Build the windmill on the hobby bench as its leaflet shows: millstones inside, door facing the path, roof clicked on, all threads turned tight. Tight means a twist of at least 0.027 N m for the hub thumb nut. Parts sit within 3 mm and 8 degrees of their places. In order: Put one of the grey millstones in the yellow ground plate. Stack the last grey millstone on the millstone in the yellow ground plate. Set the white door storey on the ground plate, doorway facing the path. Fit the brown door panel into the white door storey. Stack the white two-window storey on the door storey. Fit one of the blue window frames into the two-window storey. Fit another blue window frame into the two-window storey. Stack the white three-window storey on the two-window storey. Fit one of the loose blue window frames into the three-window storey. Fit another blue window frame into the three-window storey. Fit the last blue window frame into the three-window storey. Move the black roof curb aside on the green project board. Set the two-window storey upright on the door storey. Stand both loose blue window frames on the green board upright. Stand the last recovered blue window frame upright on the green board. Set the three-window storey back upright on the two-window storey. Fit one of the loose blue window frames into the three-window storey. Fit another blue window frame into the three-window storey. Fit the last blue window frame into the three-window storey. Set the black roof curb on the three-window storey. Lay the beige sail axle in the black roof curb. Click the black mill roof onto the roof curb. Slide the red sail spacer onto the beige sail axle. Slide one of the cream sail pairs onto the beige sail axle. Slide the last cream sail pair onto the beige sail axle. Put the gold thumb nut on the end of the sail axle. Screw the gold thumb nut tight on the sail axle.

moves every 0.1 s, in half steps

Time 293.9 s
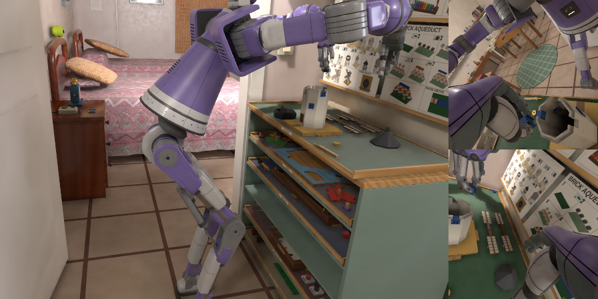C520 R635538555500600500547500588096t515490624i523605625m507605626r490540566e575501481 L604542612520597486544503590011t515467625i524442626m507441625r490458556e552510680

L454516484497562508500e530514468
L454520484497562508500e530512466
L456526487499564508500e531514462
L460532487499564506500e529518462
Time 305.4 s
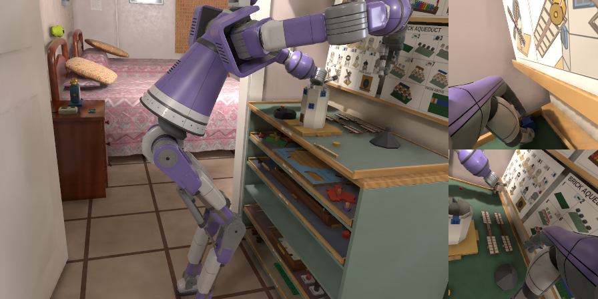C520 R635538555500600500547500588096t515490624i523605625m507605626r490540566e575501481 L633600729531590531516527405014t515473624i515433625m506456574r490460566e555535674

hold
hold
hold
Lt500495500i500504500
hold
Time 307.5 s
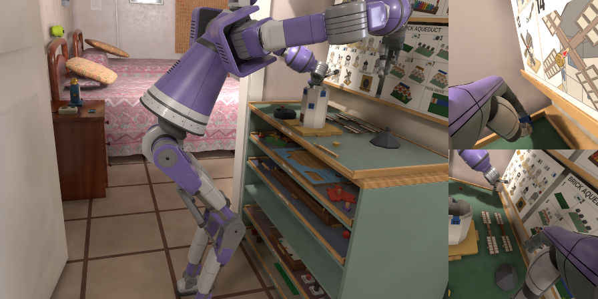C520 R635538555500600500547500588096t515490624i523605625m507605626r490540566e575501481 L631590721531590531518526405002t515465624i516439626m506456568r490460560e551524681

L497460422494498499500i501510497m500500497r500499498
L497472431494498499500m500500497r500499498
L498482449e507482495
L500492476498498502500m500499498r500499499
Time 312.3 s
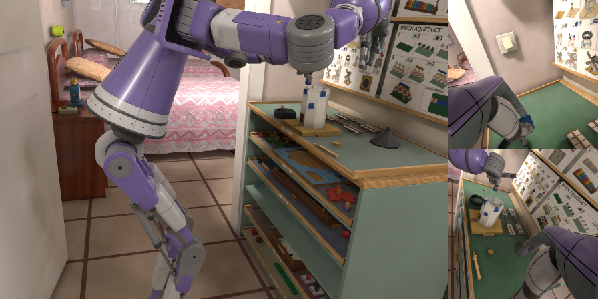C520 R602527511500600500548500588096t515490624i523605625m507605626r490540566e546511443 L595559641531591526524519405002t516464624i515439626m507456566r490458559e516536626

L499476455498498500500t501489497i502511497e518440513
L498474451498498500500m500499498r500499498e522398528
L493472446496496501500t501490497i501509497e525384518
L490474440494494501500i501510497e525400498
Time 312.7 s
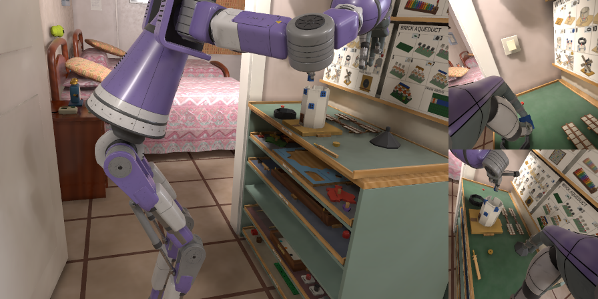C520 R602527511500600500548500588096t515490624i523605625m507605626r490540566e546511443 L595554631532591525525518405002t516464624i516439626m507455564r490457557e520520629

L492478436t501489497e525420484
L495496446496496501500e520456479
L495518467m500500499e513488484
L498524486496498501500t501491497i501509497r500500499
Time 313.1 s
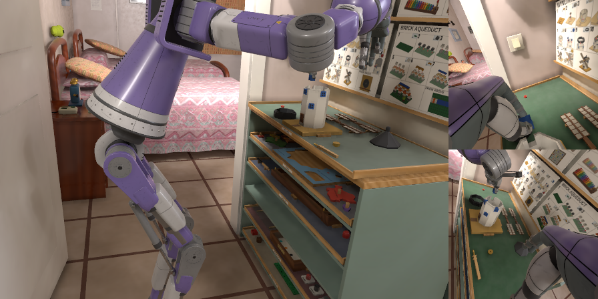C520 R602526511500600500548500588096t515490624i523605625m507605626r490540566e546511443 L593553620531592524528515405002t516464624i515439626m507455563r490457556e524509626

Lt501494498i501506498m499501500r499500500
Lt501495498i501505499m499501502r500501502
Lm500501503r500501503
Lm500500503
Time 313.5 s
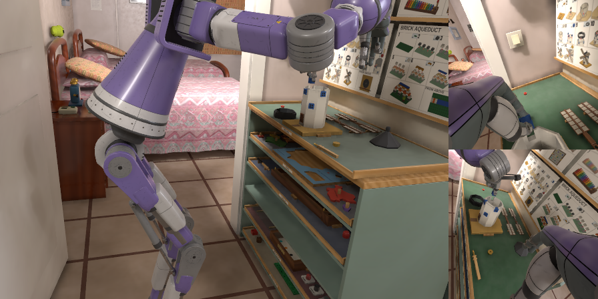C520 R602526511500600500548500588096t515490624i523605625m507605626r490540566e546511443 L593555619530592523528514405002t516464624i516438626m506456564r490458558e524510625

Lt500495499m500500503r500501502
hold
L502500502
hold
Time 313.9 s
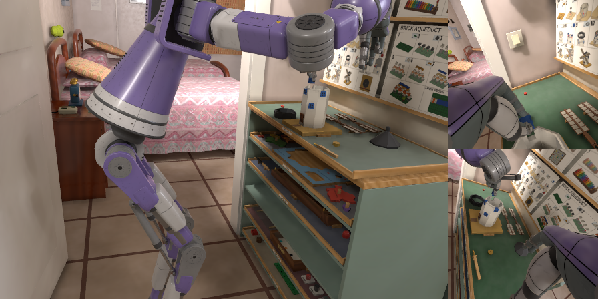C520 R602527511500600500548500588096t515490624i523605625m507605626r490540566e546511443 L593555620530592523528514405002t515465624i516438626m506456567r490459560e524510626

hold
hold
L500508500502498500500
L500516500
L500516500500498502500
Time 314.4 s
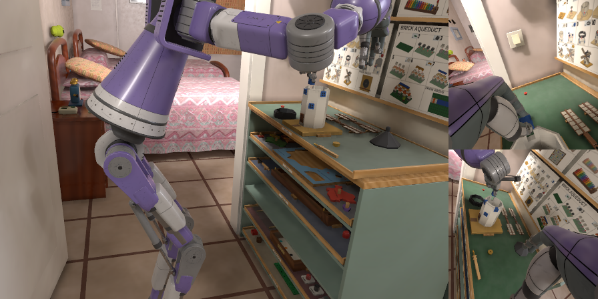C520 R602527511500600500548500588096t515490624i523605625m507605626r490540566e546511443 L593556620530592524529515406002t515465624i516438626m506456567r490459560e525511625

L502512500
L500512498
L500514498t501494498i501507498
Lt500495498i500506498
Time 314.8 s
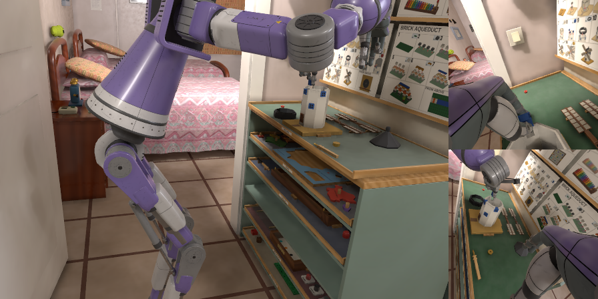C520 R602527511500600500548500588096t515490624i523605625m507605626r490540566e546511443 L593559620529593524530515406002t516464624i516438626m506456567r490459560e525512624

hold
hold
hold
L500492500
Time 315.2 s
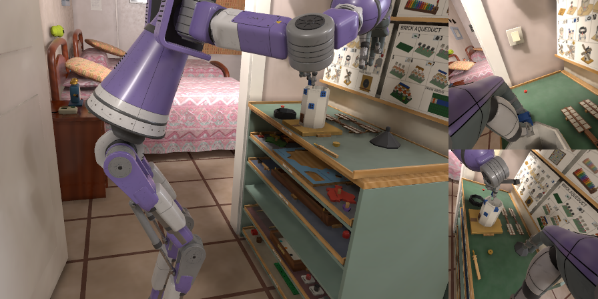C520 R602527511500600500548500588096t515490624i523605625m507605626r490540566e546511443 L594559620529593524530515406002t516464624i515439626m506456567r490459560e525513624

L500484500
L500484500
L500494500
hold
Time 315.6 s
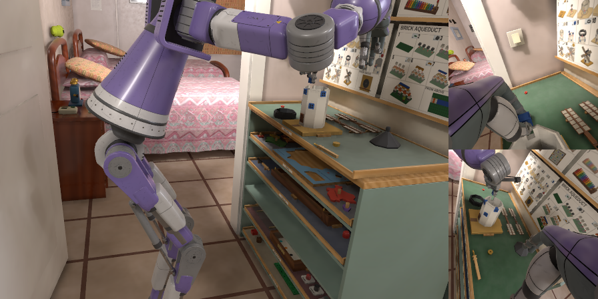C520 R602526511500600500548500588096t515490624i523605625m507605626r490540566e546511443 L594557620529593524530515406001t515463624i515439626m506456567r490459560e525511625

hold
L500510500500498498500
L500518498
L500518498
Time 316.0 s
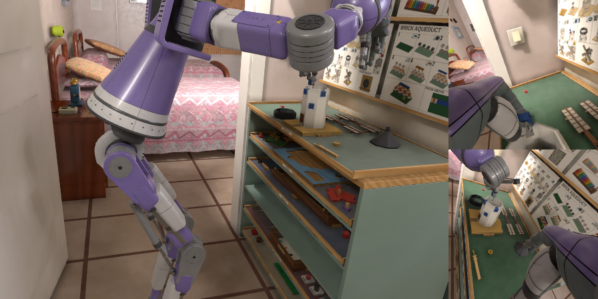C520 R602527511500600500548500588096t515490624i523605625m507605626r490540566e546511443 L594559619530592524530515406000t515463624i516440625m506456567r490459560e525513624

L502512500
L500510500
L500510500
L500508500
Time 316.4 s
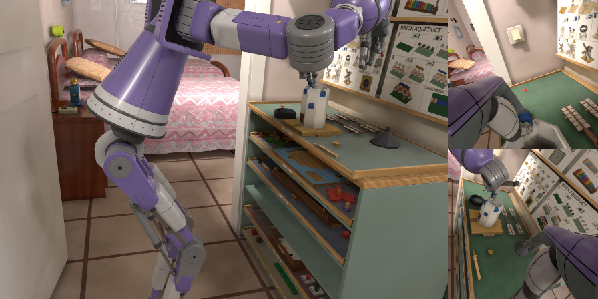C520 R602526511500600500548500588096t515490624i523605625m507605626r490540566e546511443 L594561619530592524531514406002t515464624i515439626m506456567r490459560e525514624

hold
hold
hold
L500510502500498498500
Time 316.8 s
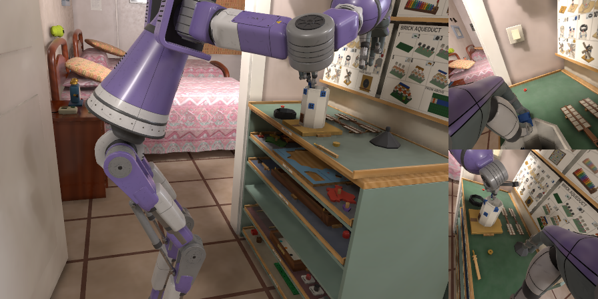C520 R602526511500600500548500588096t515490624i523605625m507605626r490540566e546511443 L594561619530592524531514406002t515465624i515439626m506456567r490459560e525514624

L500518502
L500522500498498498500
L500518500
hold
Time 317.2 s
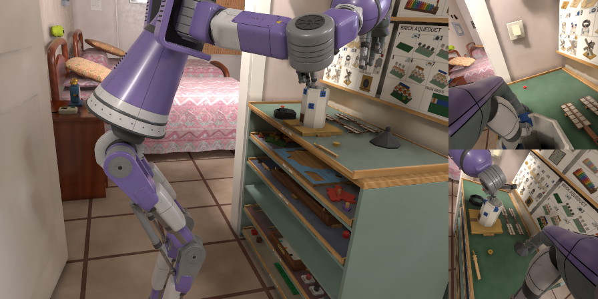C520 R602527511500600500548500588096t515490624i523605625m507605626r490540566e546511443 L594565619531592524532513406002t515465624i515439626m506456567r490459560e525517624

L500504500
hold
hold
Lt500497499i500503499
Lt500501500i500501500
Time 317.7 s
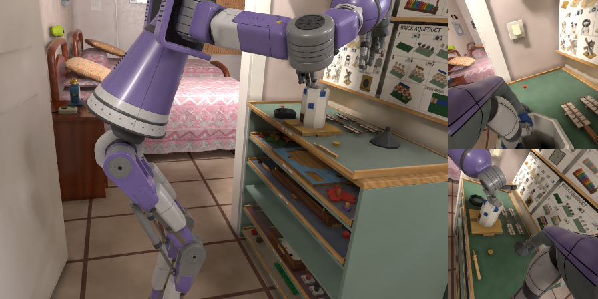C520 R602527511500600500548500588096t515490624i523605625m507605626r490540566e546511443 L594566619531592524532513406002t515465624i515438626m506456567r490459560e525517623

Li500499500
L500498500t500502500i500498500
L500482500t500502500i500498500
L500466502500502500500t500503500i499497500e499476508
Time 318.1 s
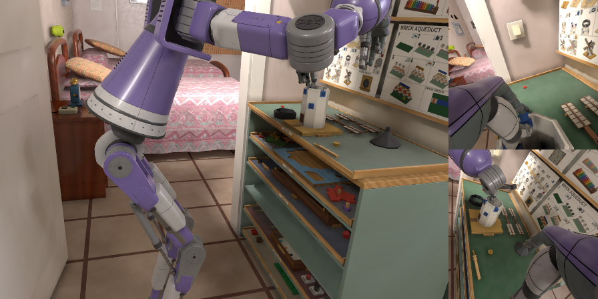C520 R602527511500600500548500588096t515490624i523605625m507605626r490540566e546511443 L594564619531592524532513406006t515467624i515437626m506456567r490459560e525516624

L494462511499514504500t500506500i499495500m500500502r500500502
L488470522500528510500r500501504
L479490543499542518500t500504500i500498499m500499503r500501505
L474506559496550522500m500500502
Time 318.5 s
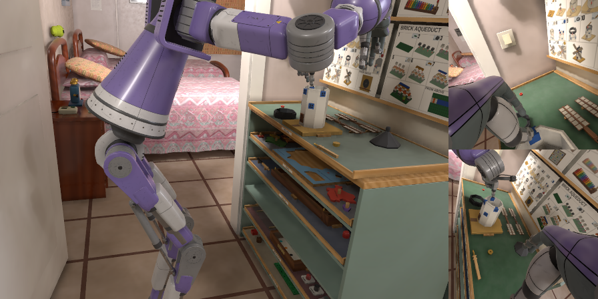C520 R602527511500600500548500588096t515490624i523605625m507605626r490540566e546511443 L591559624529594518514515402014t515473624i515432626m506456569r490460563e520511632

L468522570496552522500t500501500m500500502r500500502e426486579
L466534571496554522500m500500502r500500501e421490574
L466544571496554522500m500500502r500500501e418498566
L466552573496554522500e420504558
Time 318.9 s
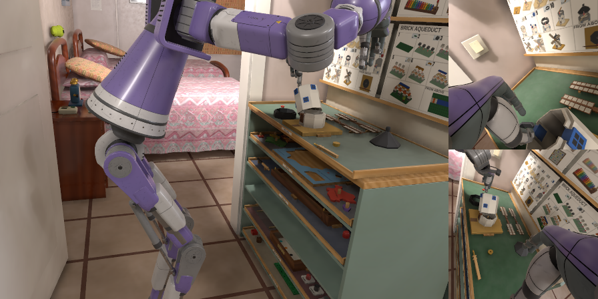C520 R602527511500600500548500588096t515490624i523605625m507605626r490540566e546511443 L584565638517598507473511404015t515474624i515432625m506456572r490460565e504509648

L468554570497552520500m500500502
L469560566496554522500
L478548549497548518500m500501501
L484538534498538514500m500501501
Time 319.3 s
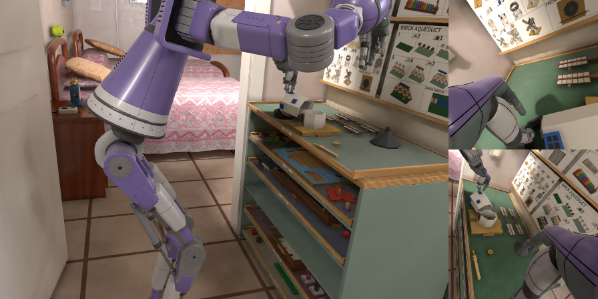C520 R602526511500600500548500588096t515490624i523605625m507605626r490540566e546511443 L578576651504600501439503421015t515474624i515432625m507456574r490460566e491511655

L493518517499522508500
hold
hold
hold
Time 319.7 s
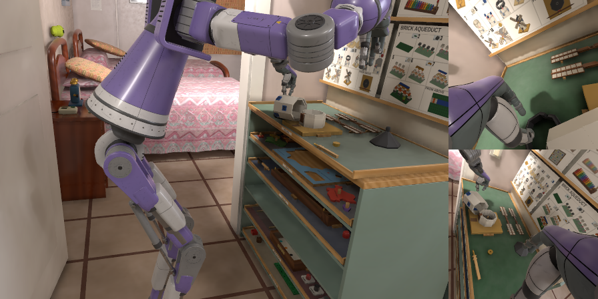C520 R602526511500600500548500588096t515490624i523605625m507605626r490540566e546511443 L577579653500600500431500427014t515474624i515432625m507457574r490460566e489511656

hold
Lt500501501i500498501m500500501
Lt500510502i500488502m499500512
Lt500524502i503476502m498484536
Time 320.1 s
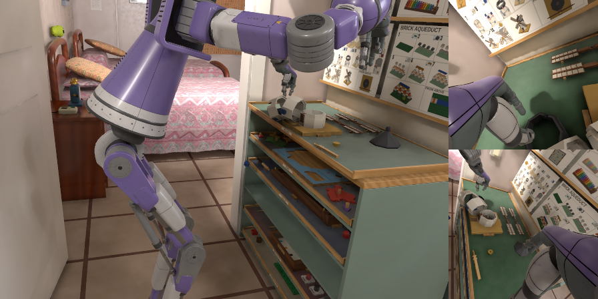C520 R602527511500600500548500588096t515490624i523605625m507605626r490540566e546511443 L577579653501600500432500427018t515476625i515429626m506457577r490460566e489511656

Lt500532499i506470499m497460547
Lt500529497i506476498m499441537
Li506485497m502457516
Li504493498m502474502
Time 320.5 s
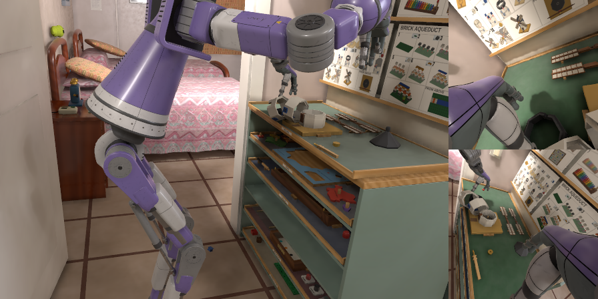C520 R602527511500600500548500588096t515490624i523605625m507605626r490540566e546511443 L577579653501600500432500427094t515510624i521396625m505405626r490460566e489511656

Lm502489499
hold
hold
L498524500t500499500i500497499m500501500
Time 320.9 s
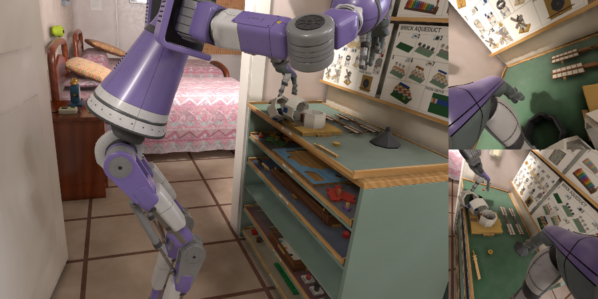C520 R602527511500600500548500588096t515490624i523605625m507605626r490540566e546511443 L577579653501600500432500427096t515512623i524398626m506394625r490460566e489511656

L498550500m500501500
L496568497500500502500e513522492
L497576493502500502500t508502500e514524490
L500538498
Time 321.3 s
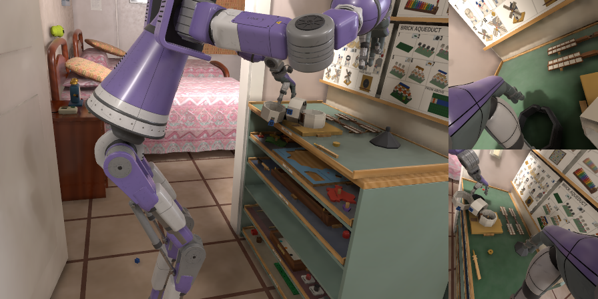C520 R602527511500600500548500588096t515490624i523605625m507605626r490540566e546512443 L577590653499600500432499427096t514511623i523398625m506395625r490460566e491515655

L498514500t501500500
hold
hold
hold
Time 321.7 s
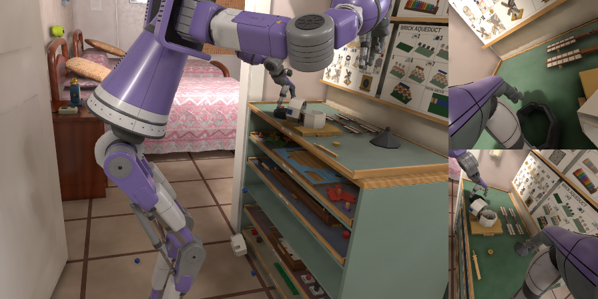C520 R602526511500600500548500588096t515490624i523605625m507605626r490540566e546511443 L576592653500600500432500427096t515511623i523398625m506395625r490460566e491516654

hold
hold
hold
hold
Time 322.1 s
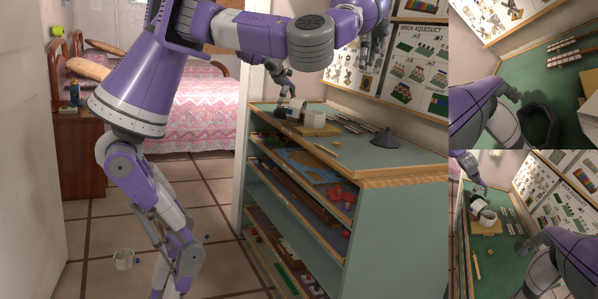C520 R602527511500600500548500588096t515490624i523605625m507605626r490540566e546511443 L576592653500600500432500427096t515510623i523397625m506395625r490460566e491516654

hold
hold
hold
hold
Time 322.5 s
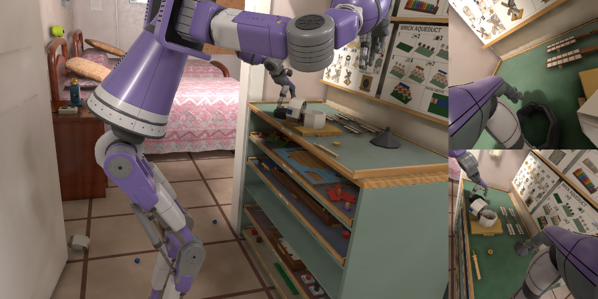C520 R602527511500600500548500588096t515490624i523605625m507605626r490540566e546511443 L576591653500600500432500427096t515510623i523397625m506395625r490460566e491516654

hold
hold
hold
hold
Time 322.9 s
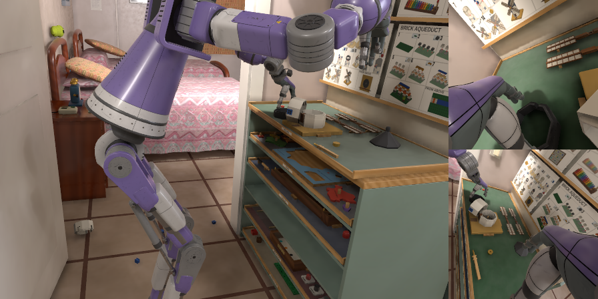C520 R602527511500600500548500588096t515490624i523605625m507605626r490540566e546511443 L577591653500600500432500427096t515510623i523397625m506395625r490460566e491516654

hold
L500518500
L500536500
L500542500
